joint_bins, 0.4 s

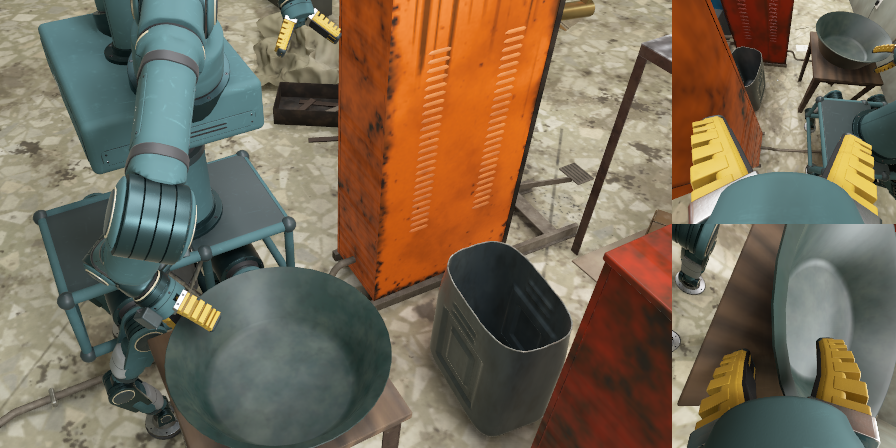R joints 112 85 -17 117 117 78 -106, -33 -340 535, 54 -35 -77, 43 -67 61, 62. L joints 40 56 26 127 22 15 41, 396 79 760, -2 -76 -65, -100 6 -3, 87. Torso joints 58. Camera -170 -1120 1490, 34 64 -69, 89 -46 0

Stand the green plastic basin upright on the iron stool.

131 121 100 155 110 156 117 177 128 128 128 128 128 128 128 254 128
